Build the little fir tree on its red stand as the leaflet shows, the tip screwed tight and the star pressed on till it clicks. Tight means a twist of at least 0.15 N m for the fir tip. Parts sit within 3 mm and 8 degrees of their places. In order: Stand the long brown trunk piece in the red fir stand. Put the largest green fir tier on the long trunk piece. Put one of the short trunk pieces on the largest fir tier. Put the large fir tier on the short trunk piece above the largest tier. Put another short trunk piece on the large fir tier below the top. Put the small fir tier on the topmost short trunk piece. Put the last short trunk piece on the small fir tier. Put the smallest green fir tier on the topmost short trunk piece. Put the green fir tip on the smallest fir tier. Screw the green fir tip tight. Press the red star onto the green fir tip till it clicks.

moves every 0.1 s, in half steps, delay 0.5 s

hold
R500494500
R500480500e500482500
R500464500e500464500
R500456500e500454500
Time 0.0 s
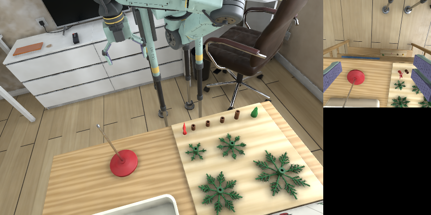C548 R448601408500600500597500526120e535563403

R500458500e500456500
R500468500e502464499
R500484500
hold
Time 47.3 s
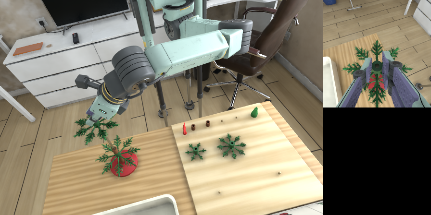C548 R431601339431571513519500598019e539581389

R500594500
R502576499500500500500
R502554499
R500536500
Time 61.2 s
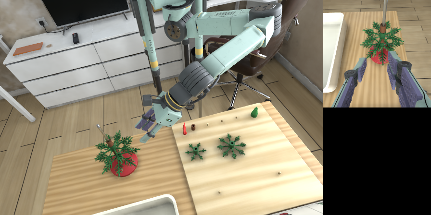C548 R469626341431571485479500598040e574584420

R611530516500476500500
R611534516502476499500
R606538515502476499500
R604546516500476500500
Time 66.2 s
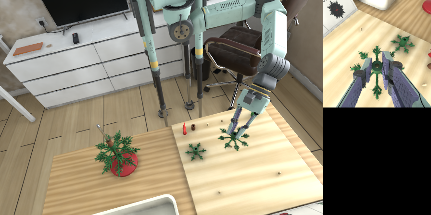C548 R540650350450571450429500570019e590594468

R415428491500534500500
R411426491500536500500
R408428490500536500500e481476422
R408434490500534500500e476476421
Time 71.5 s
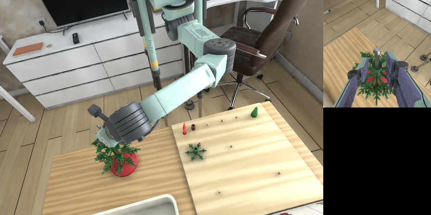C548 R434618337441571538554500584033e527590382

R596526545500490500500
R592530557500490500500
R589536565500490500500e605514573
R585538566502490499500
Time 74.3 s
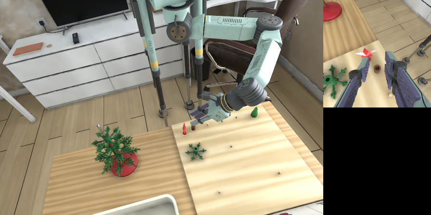C548 R506658373432571519526500597030e587612443

hold
R500504500
hold
R500500500500500500470
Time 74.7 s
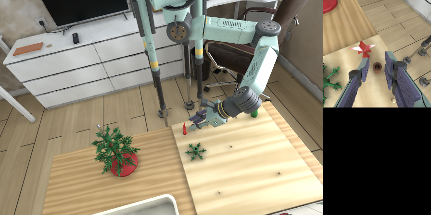C548 R505667373432571519526500597030e587617443

hold
hold
hold
hold
hold
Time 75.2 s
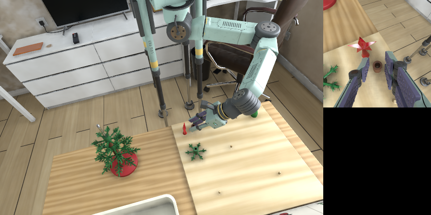C548 R505668373432571518526500597029e586617443

hold
hold
hold
hold
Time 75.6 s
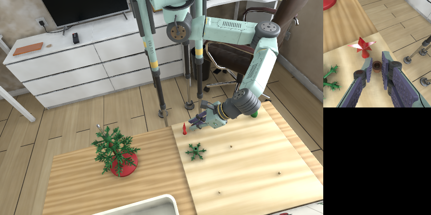C548 R505668373432571518526500597017e586617443

R500486500
R500470500
R500446500
R500430500
R500436500
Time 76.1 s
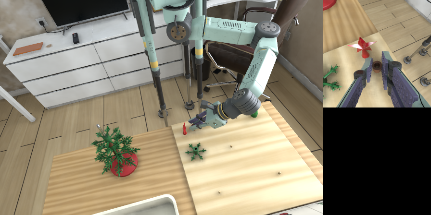C548 R505668373432571518526500597017e586617443

R500454500e503470501
R500476500e499482498
hold
hold
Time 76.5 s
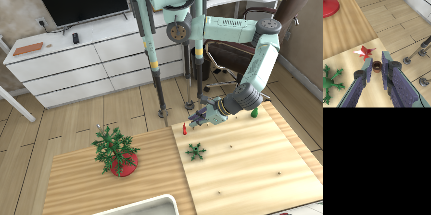C548 R506658373432571518526500597017e587612443

hold
R492488497
R485474493
R469454486
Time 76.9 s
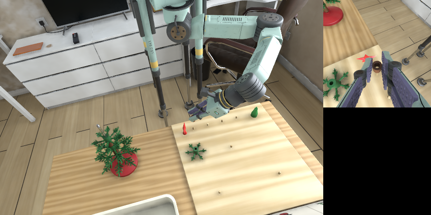C548 R506652373432571519526500597017e587608443

R454436479
R441424473
R435420469
R430420467
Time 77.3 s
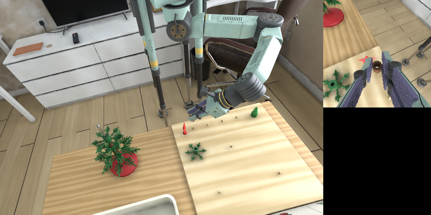C548 R504649372432571519526500597017e587608442

R428424468e467456442
R428428468e460452440
R425430466e456454440
R422432463e451458439
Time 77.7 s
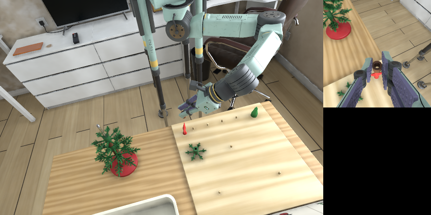C548 R493635367432571519526500596017e583600431

R420434464e444460438
R417436463e442460443
R419440462
R417440461
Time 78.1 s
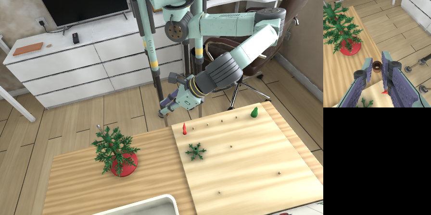C548 R478619360432571519526499596017e575590419

R415446462
R412452461
R412462459
R419482460
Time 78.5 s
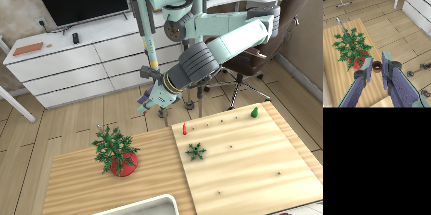C548 R459604352432571519527499596017e562582406

R432506468e441494469
R455520478
R474522488
R491518493
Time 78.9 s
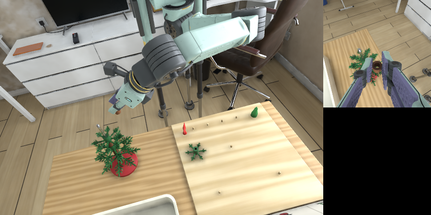C548 R440595343432571519527499596017e545576395

hold
R502502499
hold
hold
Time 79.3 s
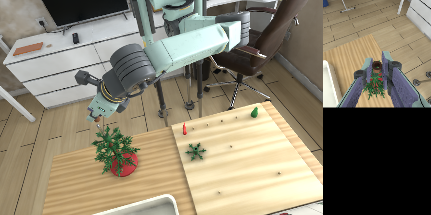C548 R432598339432571519526500597017e536576390

R500508500
R500514500
R500520500
R500526500
R500544500
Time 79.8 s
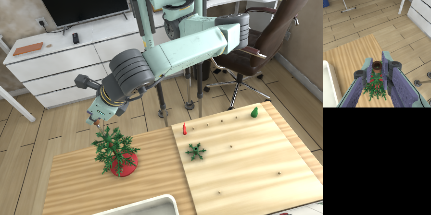C548 R432599339432571518526500597017e536576390

R503562501
R503564501
R501550502
R501536502
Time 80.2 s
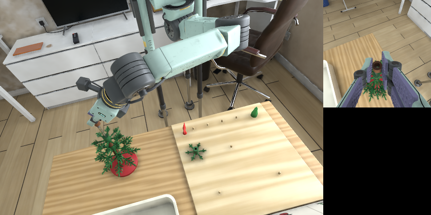C548 R431602339431571518526500597017e537578389

R503524501
R503512501
hold
hold
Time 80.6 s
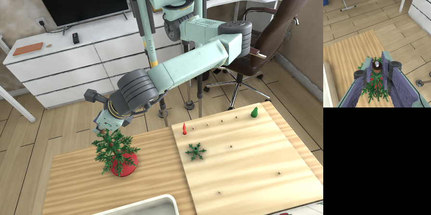C548 R431613339431570518526500597017e539584388

R501500502500500500515
hold
hold
hold
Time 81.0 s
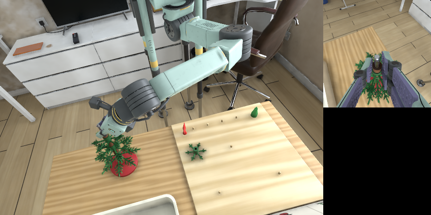C548 R432617339432571518526500597017e540586388

hold
hold
hold
hold
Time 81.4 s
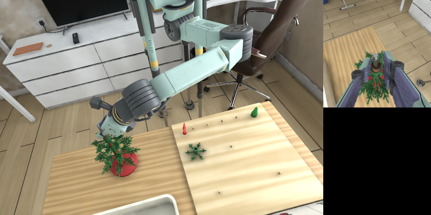C548 R432617339432571518526500597031e540586388

R504486499
R511474496
R531468490
R556472485500502500500
R583482481500504500500e531496518
R601494483500506500508e538502522
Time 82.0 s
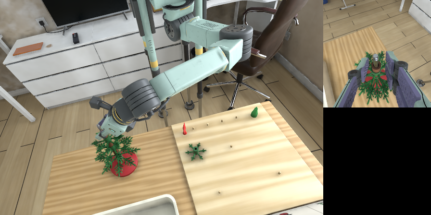C548 R432615339432571518526500597032e540585389

R610510490500508500500
R610522501502508499500
R609536510502508499500
R606544515500510500500
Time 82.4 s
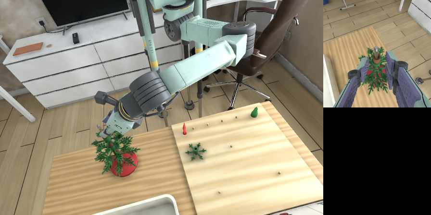C548 R445611336432571519527500596032e544584391

R601552517500510500500e546528532
R596558517501510497500
R592566516501510497500
R589570515500508500500
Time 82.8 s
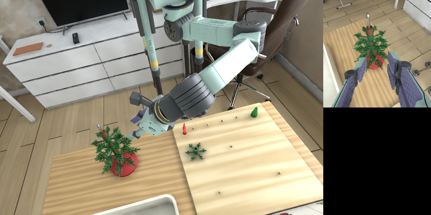C548 R468616337433570523533500594040e554588397

R582578514500508500500
R578582513501510497500
R566584511501510497500
R557582508499508498500e511534513
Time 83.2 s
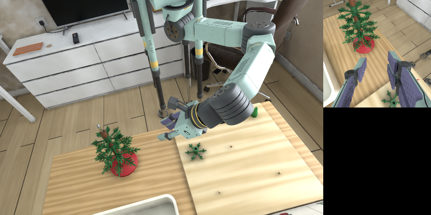C548 R486626340435571527538500592040e564595404

R539564507e507526508
R523540504500504500500e504514505
R510520503
hold
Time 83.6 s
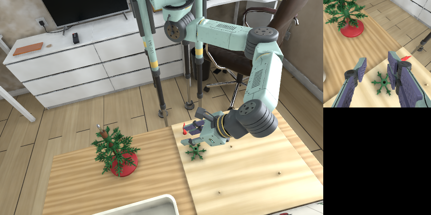C548 R502643342436571531544500590040e569604409

hold
hold
R493510503500498500492
R488522507
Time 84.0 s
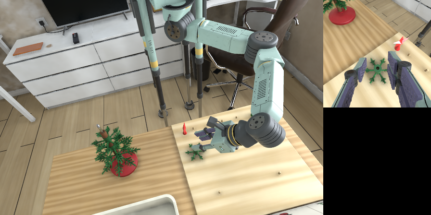C548 R508653343437570533547500588040e570609410

R488540509500498500500e502512506
R489552506
R493548503
R496538501
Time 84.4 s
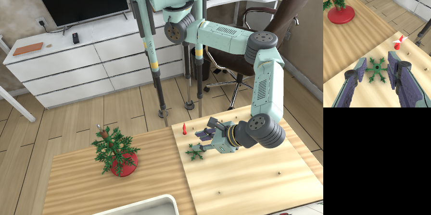C548 R507654344437570532546500589038e570609410

R502524499
R500516500
R500510500
R500504500
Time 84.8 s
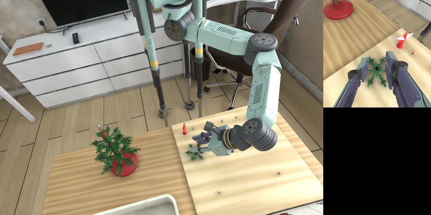C548 R505662345437570532546500589032e571612411

hold
R500498500499500498468
hold
R500500500
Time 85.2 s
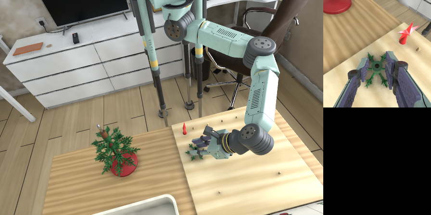C548 R505666345437570532546500589032e570615411

hold
hold
hold
hold
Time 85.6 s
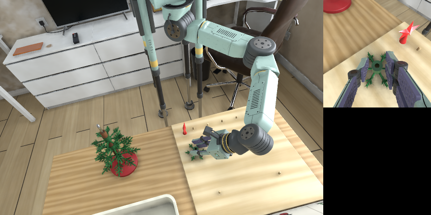C548 R505666345437571532545500589028e570614411

hold
hold
hold
R500486500
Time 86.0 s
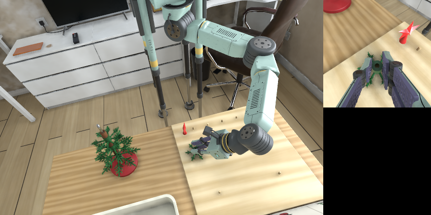C548 R505666345437571532545500589019e570614411

R500470500
R500446500
R500430500
R500432500
R500452500
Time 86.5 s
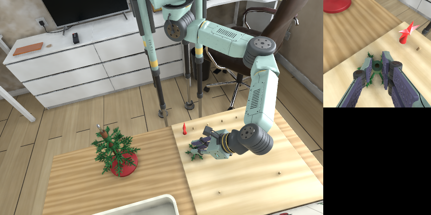C548 R505665345437571532545500589019e570614411

R500476500
R500492500501500502500
hold
hold
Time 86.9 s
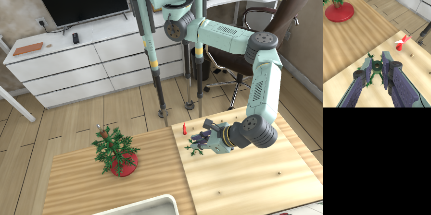C548 R505653345438571532545500589019e571608411

R493488498500498500500
R484474497500494500500
R471448498500490500500
R458426497500486500500e501458504
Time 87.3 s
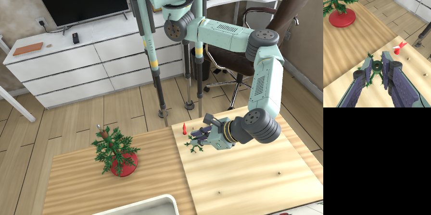C548 R505650345437571532546500589019e571607411

R445412495500484500500e495444498
R434408495500482500500
R430406495501482502500
R428408495501482502500
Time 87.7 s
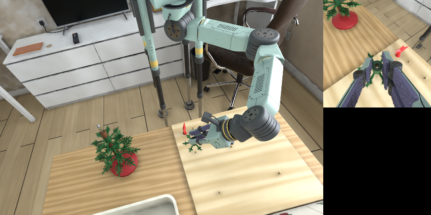C548 R502645344436571530542500591019e571604411

R423414495501482502500
R419416495499482503500
R416420493499482503500
R412422493500480500500e465438488
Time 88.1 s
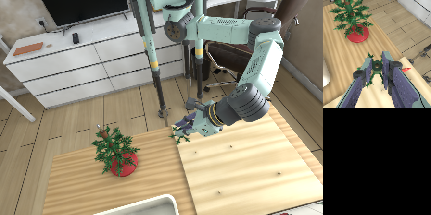C548 R489626343433571522531500595019e570593411

R410432494500482500500e460440485
R403436492498482501500e456450480
R396450492499482503500e454474470
R395464493501482502500e452492463
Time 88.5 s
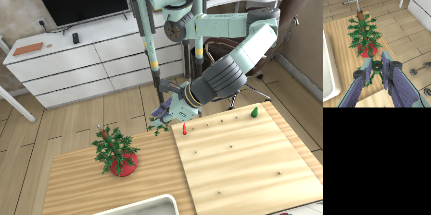C548 R472608342431571513518500598019e564583408

R396488492501482502500e453504460
R407508492498484501500e456498470
R436522494498488501500
R463522497498492501500
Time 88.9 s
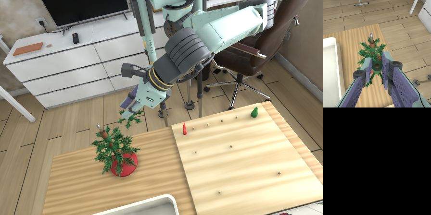C548 R453595341430571504505500600019e555572403

R486514497
R496506500500498500500
hold
hold
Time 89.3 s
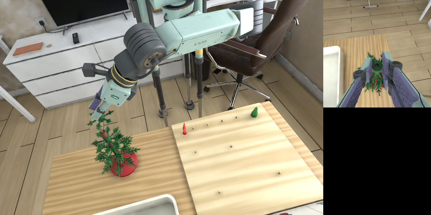C548 R434595340430571496495500600019e546572397

R502506499
R502512499
R500516500
R500520500
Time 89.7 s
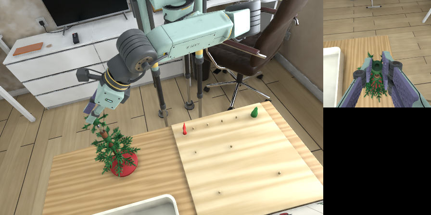C548 R432597339430571494492500600019e545572397

R500528500
R502536499
R503536501
R503530501
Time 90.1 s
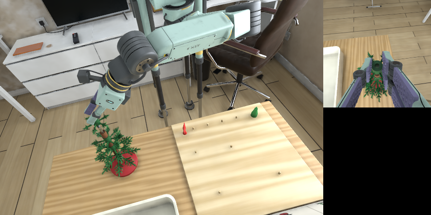C548 R432599339429571494492500600019e546572396

R503524501
R502520499
hold
R503504501
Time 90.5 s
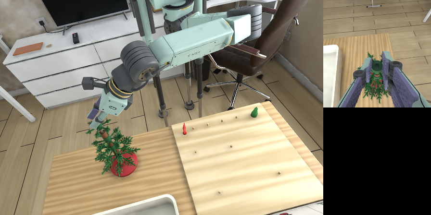C548 R432605339429570494492500600019e547575396

hold
hold
R502500499500500500514
hold
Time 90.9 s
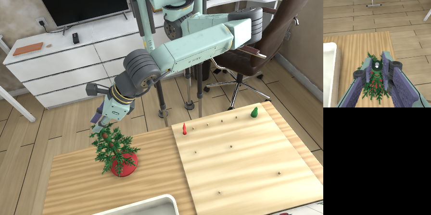C548 R432609339429571494492500600019e547577396

hold
hold
hold
hold
hold
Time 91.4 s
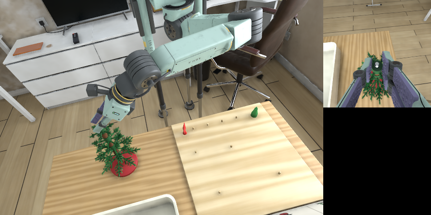C548 R432609339429571494492500600022e548577396

hold
R503486501
R511472502
R536466504
R560472505501498497500
R586484508502492493500
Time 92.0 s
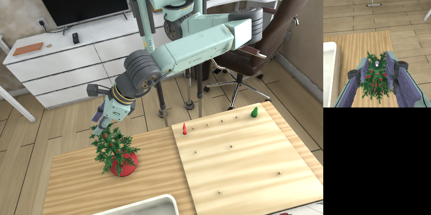C548 R432609339429571494492500600033e548577396

R602498515502486489507
R611512522503482484500e565496563
R611524528504478481500e562496568
R608534532506478481500e560496573
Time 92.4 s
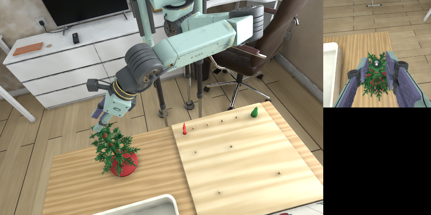C548 R437604340430571494492500600033e551575399

R606538537506478483500e555512567
R609538538506478483500e552512570
R609540538508478482500
R607540539508478482500
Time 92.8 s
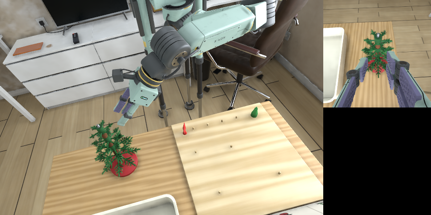C548 R458604343437577488481500598040e564574412

R605538539508478482500
R607540539510478481500
R607540539511478483500e529520564
R607542539511478483500e528528562
